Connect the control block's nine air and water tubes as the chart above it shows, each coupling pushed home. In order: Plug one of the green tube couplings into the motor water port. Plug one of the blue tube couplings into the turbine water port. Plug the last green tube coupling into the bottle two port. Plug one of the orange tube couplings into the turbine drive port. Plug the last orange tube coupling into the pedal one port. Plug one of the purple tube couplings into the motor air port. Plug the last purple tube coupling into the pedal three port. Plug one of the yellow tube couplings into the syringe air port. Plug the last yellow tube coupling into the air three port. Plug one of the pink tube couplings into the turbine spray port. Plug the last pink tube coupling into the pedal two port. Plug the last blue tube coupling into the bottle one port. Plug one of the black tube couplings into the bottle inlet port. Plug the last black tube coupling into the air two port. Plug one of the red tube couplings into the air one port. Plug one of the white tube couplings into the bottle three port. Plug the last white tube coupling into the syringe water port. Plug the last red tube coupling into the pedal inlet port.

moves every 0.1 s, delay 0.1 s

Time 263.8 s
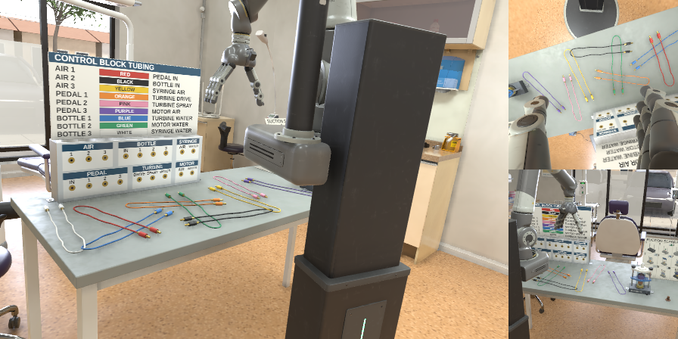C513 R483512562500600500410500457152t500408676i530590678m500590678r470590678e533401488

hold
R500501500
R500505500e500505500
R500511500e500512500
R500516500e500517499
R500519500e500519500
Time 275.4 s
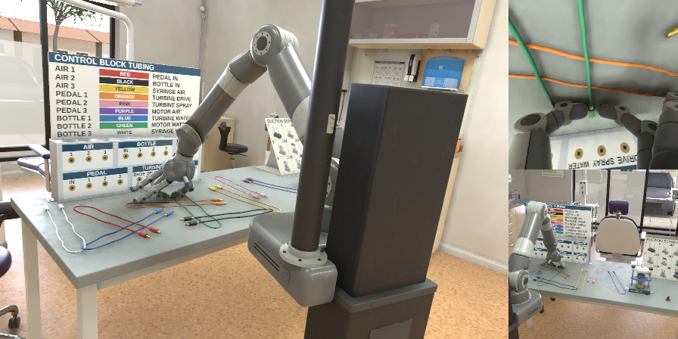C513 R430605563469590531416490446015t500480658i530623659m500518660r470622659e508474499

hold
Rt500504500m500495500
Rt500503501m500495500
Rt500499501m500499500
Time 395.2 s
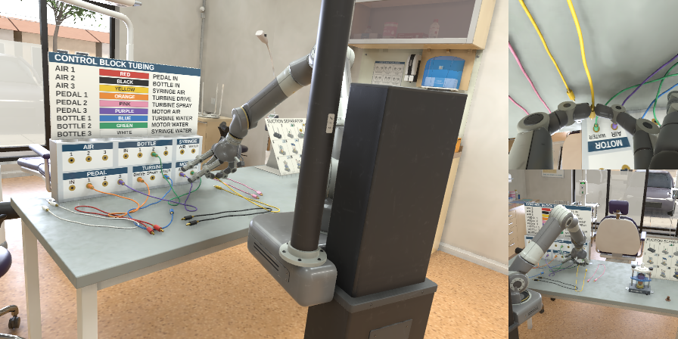C513 R465585593463590524424486436005t500484658i530623658m500512661r470626656e551474514

R466464493495493506500
R467474497495494506500
R473487503496496505500
R481496508498498503500
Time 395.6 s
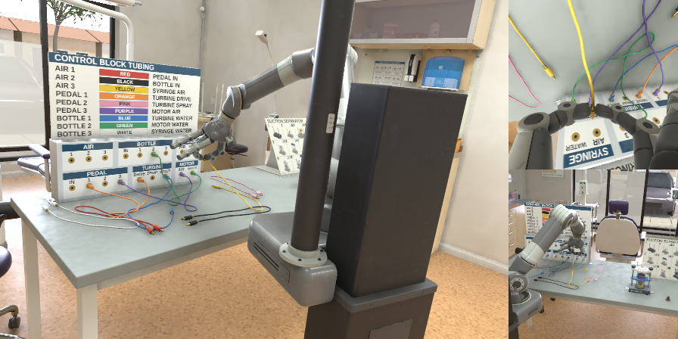C513 R451571590454588515432476431005t500484658i530623658m500512661r470626656e550477518

R489501508
R494502505
hold
R500500501
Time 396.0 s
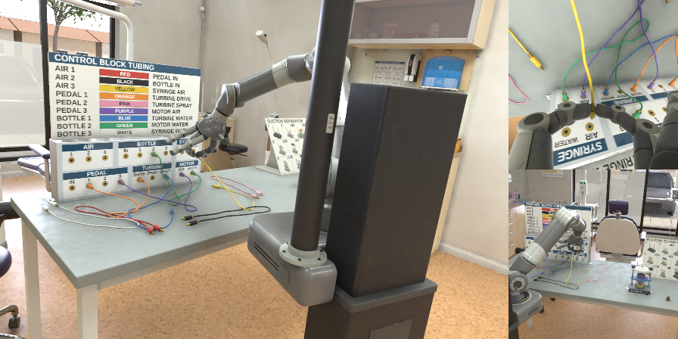C513 R447571592453587513433474430005t500484658i530623658m500512661r470626656e548480520

hold
hold
hold
R497500503
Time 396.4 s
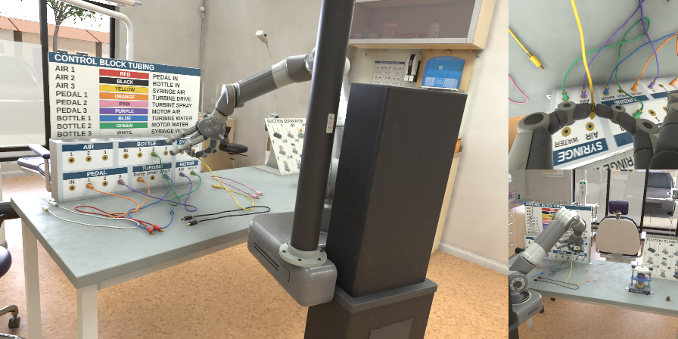C513 R447571593452587513433474430005t500484658i530623658m500512661r470626656e549479520

R494499506
R491500510500501500500
R489500512500502500500
R489500511500502499500
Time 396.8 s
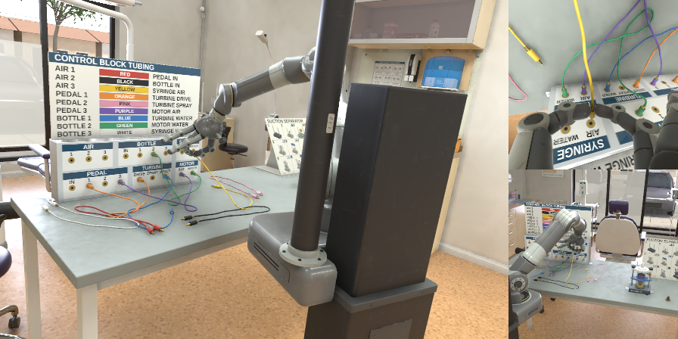C513 R442571597453587514432474432005t500484658i530623658m500512661r470626656e545482523

R490500511500502499500
R491501508
R494502506
R495501505
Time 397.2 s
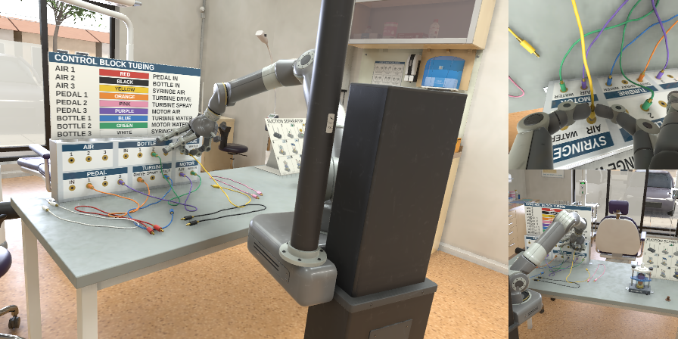C513 R439572601454588514431474433005t500484658i530623658m500512661r470626656e540485525

R495500505
R494499505
R493499507
R493499507
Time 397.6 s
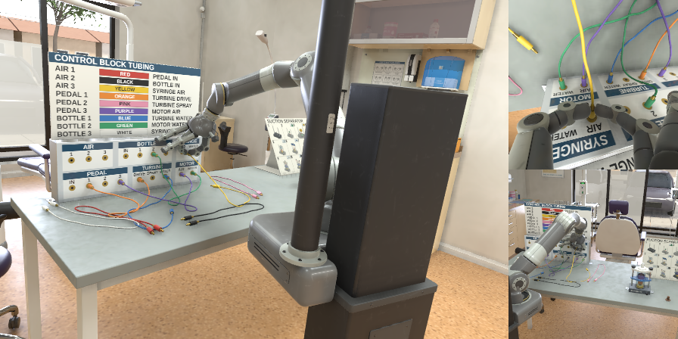C513 R437572602454588514431474433005t500484658i530623658m500512661r470626655e538487526

R492499508i500495505
R491499509
R491499509i500496504
R492499507i500500501
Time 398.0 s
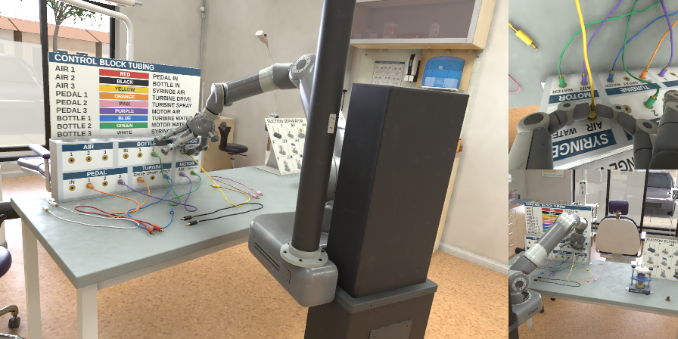C513 R436572603453587514433475430005t500484658i530619662m500512661r470627655e538489527

Ri500502498r500499501
R493499506499504500500i500503497
hold
hold
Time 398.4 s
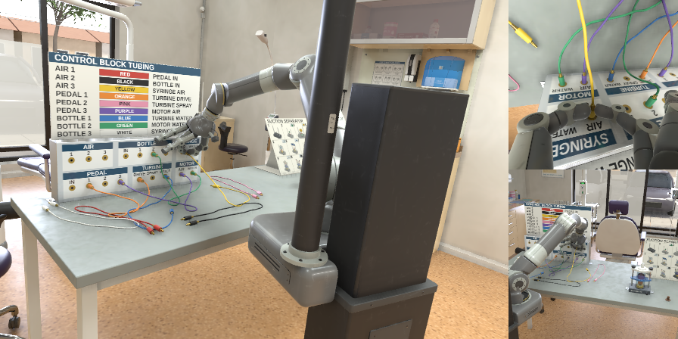C513 R436572603453587514433475430005t500484658i530621660m500512661r470627655e538489527

R495500504
R497500503
hold
R497500503
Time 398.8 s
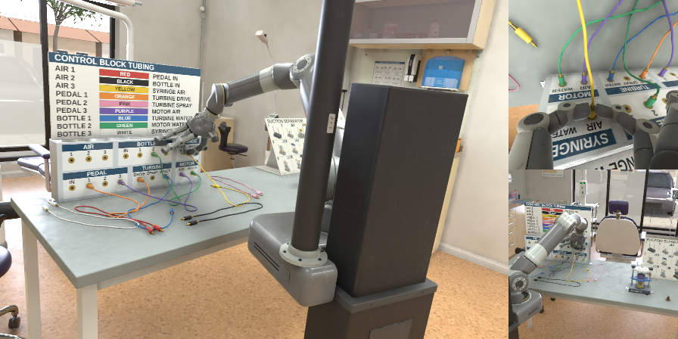C513 R436572603452587514433475430005t500484658i530622659m500512661r470627655e538488527

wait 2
Rt500511494i500497503m500482489
Rt500503499i500499501m500495498r500499500
Rt500499500i500500499m500501500r500500501
Rt500497500i500501499m500503500
Rt500496500m500504500r500499501
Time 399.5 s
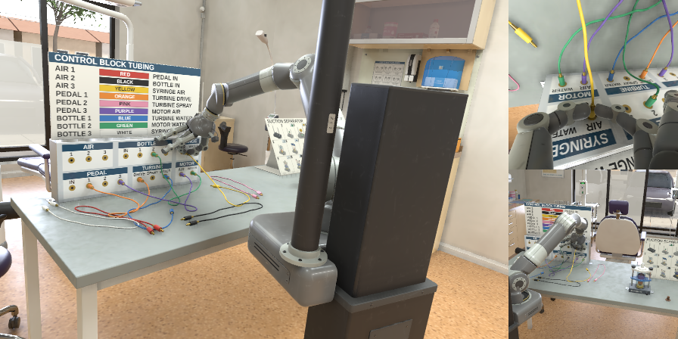C513 R436572603453587514433475430006t500484658i530620660m500512661r470627655e538488527

Rt500494500m500507500r500499501
Rt500497500i500501499m500506500r500498501
R498500502i500502498m500504499r500498502
Rm500501499
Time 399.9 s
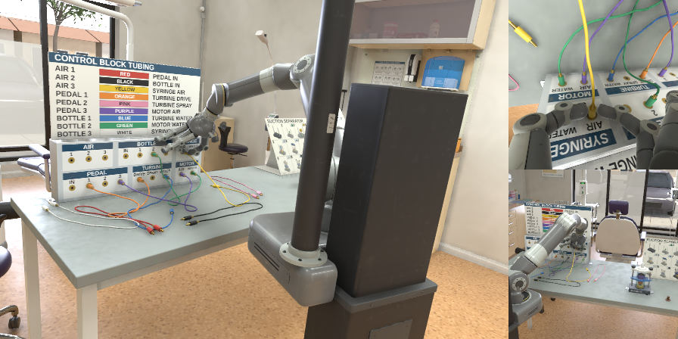C513 R436572603452587514434475430017t500479658i530622659m500519661r470626656e539489527

Ri500502498r500497502
R499499502m500499500r500498501
R500496501r500497502
R504493500r500496503
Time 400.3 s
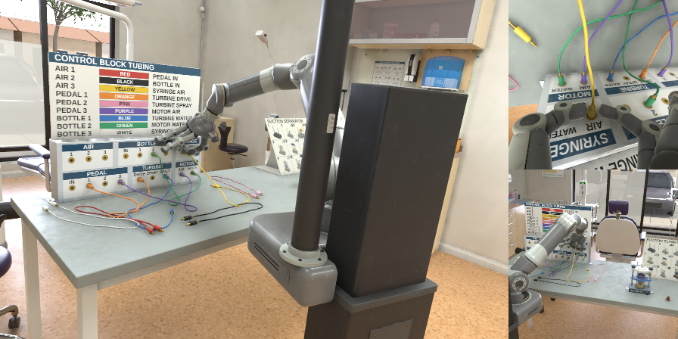C513 R436571603452587514434474430017t500479658i530624657m500519660r470624658e539488527

R511489495r500496503
R520487487r500496502
R528488475499502499500r500507493
R534490472500498499500r500510492
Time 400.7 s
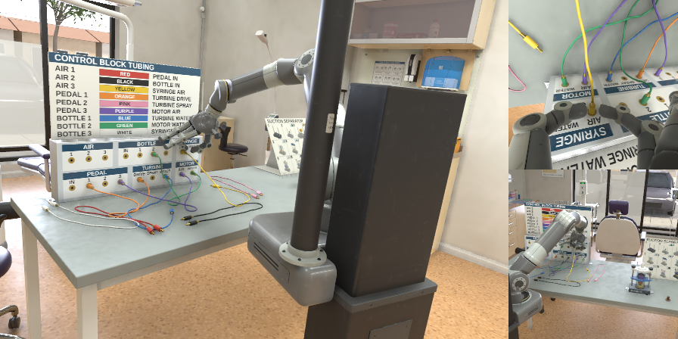C513 R443567599453587515431475432017t500479658i530624657m500519660r470614666e545480520

R539493483501490498500r500513489
R542497499502482497500r500509492
R541500518503475496500r500504496e528521517
R538502529505471496500r500499500e525536530
